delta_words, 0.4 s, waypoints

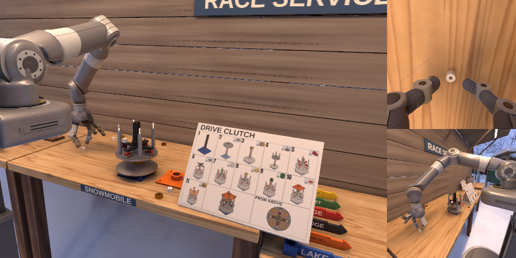R -556 448 1265, 1 100 0, 37 0 93, 37, tips 0 -31 176, 30 124 157, 0 29 178, -30 124 157. Base. Camera 496, 1 27 96, 100 -5 0

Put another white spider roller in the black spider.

R right 1 down 16 near 1 tipaway 0 close 11t500505500i500500500m500495500r500499501 B500500500
